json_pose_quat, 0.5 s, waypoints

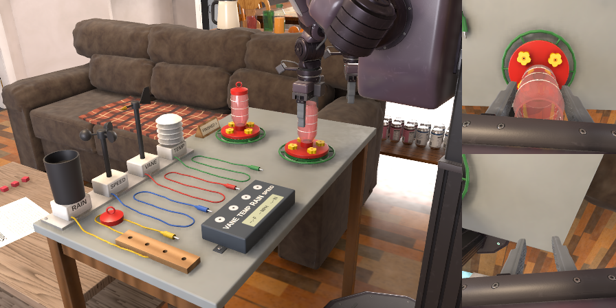R 365 -315 122, 0 0 -100, 54 -84 0, 38. L 366 -64 120, 0 0 -100, 13 -99 0, 65. Base. Camera -325 987 577, 63 -66 -41, -73 -68 -4
{"right": {"position": [0.365, -0.315, 0.122], "rotation": [0.000, 0.959, 0.283, -0.002], "gripper": 0.038}, "left": {"position": [0.366, -0.064, 0.120], "rotation": [0.001, 0.998, 0.064, -0.001], "gripper": 0.065}, "base": [0.000, 0.000, 0.000]}

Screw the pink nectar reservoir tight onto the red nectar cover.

{"right": {"rotation": [0.001, 0.959, 0.283, -0.002]}, "left": {"position": [0.365, -0.063, 0.119], "rotation": [0.000, 0.936, 0.353, -0.002], "gripper": 0.068}}
